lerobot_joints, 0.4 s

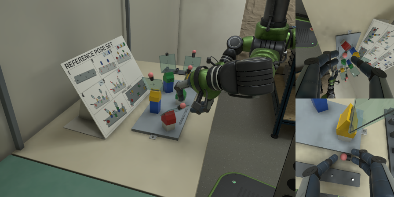R joints -19 -24 104 43 -62 47, 377 -55 24, 59 17 -79, 50 -85 19, 32, tips 0 -25 145, 12 24 146, -12 24 146. L joints 97 -16 118 74 -105 124, 224 440 193, 51 -33 -79, 86 25 45, 29, tips 0 24 145, 12 -22 147, -12 -23 147. Torso joints 769. Base. Camera -49 1041 550, 51 -72 -47, -82 -57 0
{"right_j1.pos": -18.8, "right_j2.pos": -24.1, "right_j3.pos": 103.5, "right_j4.pos": 42.7, "right_j5.pos": -61.8, "right_j6.pos": 46.8, "right_grip.pos": 25, "right_thumb_x.pos": 0.0, "right_thumb_y.pos": -25.4, "right_thumb_z.pos": 145.5, "right_index_x.pos": 11.5, "right_index_y.pos": 24.1, "right_index_z.pos": 146.5, "right_middle_x.pos": -11.5, "right_middle_y.pos": 23.6, "right_middle_z.pos": 146.2, "left_j1.pos": 96.6, "left_j2.pos": -15.7, "left_j3.pos": 118.3, "left_j4.pos": 74.2, "left_j5.pos": -105.5, "left_j6.pos": 124.5, "left_grip.pos": 23, "left_thumb_x.pos": 0.0, "left_thumb_y.pos": 23.7, "left_thumb_z.pos": 145.0, "left_index_x.pos": 11.5, "left_index_y.pos": -22.4, "left_index_z.pos": 146.5, "left_middle_x.pos": -11.5, "left_middle_y.pos": -22.7, "left_middle_z.pos": 146.7, "t1.pos": 769.1, "forward.pos": 0.0, "left.pos": 0.0, "turn_left.pos": 0.0}

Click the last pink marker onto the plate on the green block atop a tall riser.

{"right_j1.pos": -18.7, "right_j2.pos": -23.1, "right_j3.pos": 101.8, "right_j4.pos": 42.9, "right_j5.pos": -61.3, "right_j6.pos": 46.3, "right_grip.pos": 26, "right_thumb_x.pos": 0.0, "right_thumb_y.pos": -25.6, "right_thumb_z.pos": 145.5, "right_index_x.pos": 11.5, "right_index_y.pos": 24.2, "right_index_z.pos": 146.3, "right_middle_x.pos": -11.5, "right_middle_y.pos": 23.9, "right_middle_z.pos": 146.3, "left_j1.pos": 96.6, "left_j2.pos": -15.7, "left_j3.pos": 118.3, "left_j4.pos": 74.2, "left_j5.pos": -105.4, "left_j6.pos": 124.5, "left_grip.pos": 23, "left_thumb_x.pos": 0.0, "left_thumb_y.pos": 23.9, "left_thumb_z.pos": 145.0, "left_index_x.pos": 11.5, "left_index_y.pos": -22.8, "left_index_z.pos": 146.6, "left_middle_x.pos": -11.5, "left_middle_y.pos": -22.5, "left_middle_z.pos": 146.8, "t1.pos": 769.1, "forward.pos": 0.0, "left.pos": 0.0, "turn_left.pos": 0.0}
